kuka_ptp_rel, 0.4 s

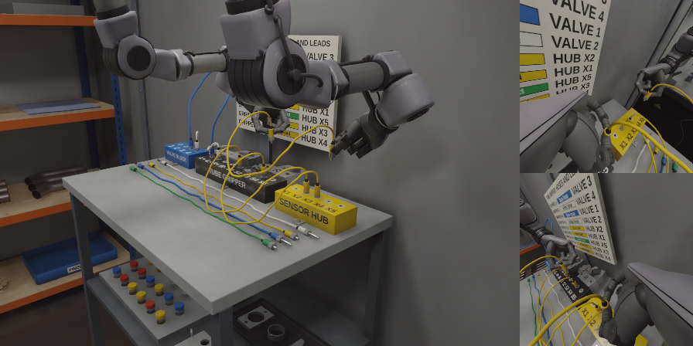R joints 9 2 83 52 -83 -13, 438 -102 1054, -44 58 -68, 86 49 -14, 2, tips 13 34 108, 22 55 110, 5 45 63, -12 43 56, -28 40 51. L joints 10 1 82 53 -83 -14, 440 96 1055, -45 -59 -67, -85 51 13, 2, tips 14 -33 108, 22 -55 110, 5 -45 63, -12 -43 56, -28 -41 51. Torso joints 766. Base. Camera -280 -684 1309, 62 71 -32, 76 -66 1

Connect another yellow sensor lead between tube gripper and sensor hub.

R: PTP_REL {A1 4.94, A2 -0.75, A3 -17.96, A4 1.54, A5 7.96, A6 -10.55}
R: GRIP(0.0)
L: PTP_REL {A1 5.02, A2 -0.62, A3 -18.11, A4 1.62, A5 7.93, A6 -10.65}
L: GRIP(0.0)
